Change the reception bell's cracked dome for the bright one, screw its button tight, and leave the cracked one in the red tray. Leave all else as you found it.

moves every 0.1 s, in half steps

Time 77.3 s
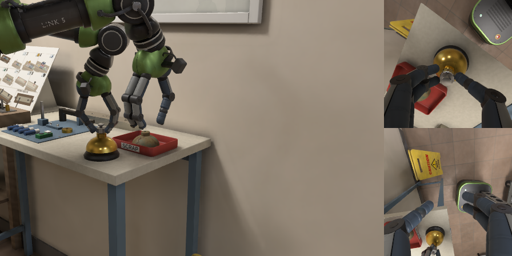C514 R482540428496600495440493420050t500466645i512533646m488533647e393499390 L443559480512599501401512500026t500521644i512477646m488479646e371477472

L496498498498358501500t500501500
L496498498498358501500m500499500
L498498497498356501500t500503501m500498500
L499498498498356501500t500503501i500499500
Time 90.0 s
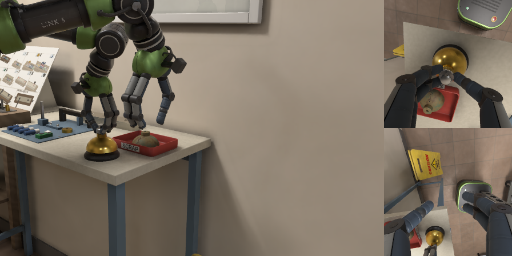C514 R482540428496600495440493420050t500466645i512533646m488533647e393499390 L443560481510599493414512549015t500516644i512483646m488485646e370478471

L495504499503550501500
L495504499502542499500
L495504499502540499500
L495504499502540499500
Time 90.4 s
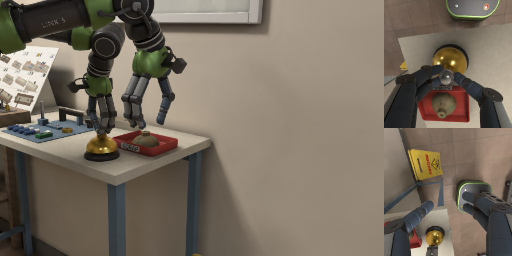C514 R482540428495600495440493420050t500466645i512533646m488533647e393499390 L444560481507599491434511574015t500516644i512483646m488485646e368480469

L495502499502540499500
L495504499500560500500
L497504499500586500500
L497504499502606499500
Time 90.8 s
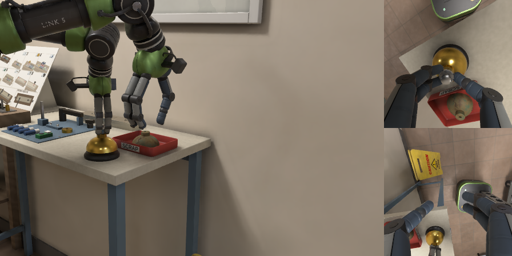C514 R482540428495600495440493420050t500466645i512533646m488533647e393499390 L444560481503599488469512594015t500517644i512483646m488485645e364483468

L497504499502614499500
L497504499502616499500
L497506499502618499500
L497504499502618499500
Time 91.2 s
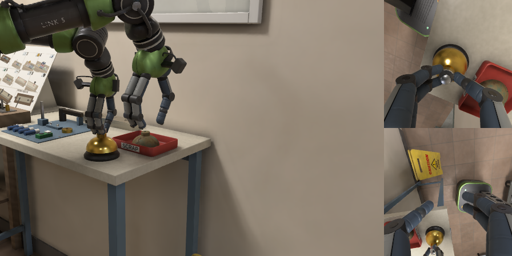C514 R482540428495600495440493420050t500466645i512533646m488533647e393499390 L444560481495599489539512591015t500517644i512484646m488485645e356487468

L496504498501616497500
L496506498501612497500
L497506499501594497500
L496504500501570497500
